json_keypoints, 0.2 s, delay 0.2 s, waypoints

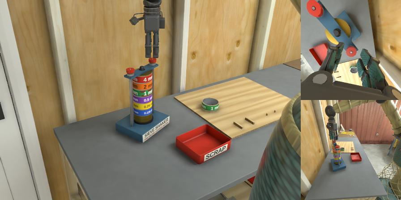R 908 -85 332, 0 0 -100, 87 -50 0, 46. Camera -89 432 718, 78 -40 -48, -46 -89 0
{"arm": {"points": [908.1, -84.6, 452.0, 879.2, -68.4, 332.0, 936.6, -101.4, 332.0]}}

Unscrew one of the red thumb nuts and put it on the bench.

{"arm": {"points": [909.9, -86.0, 430.0, 880.8, -69.9, 310.0, 938.6, -102.2, 310.0]}}
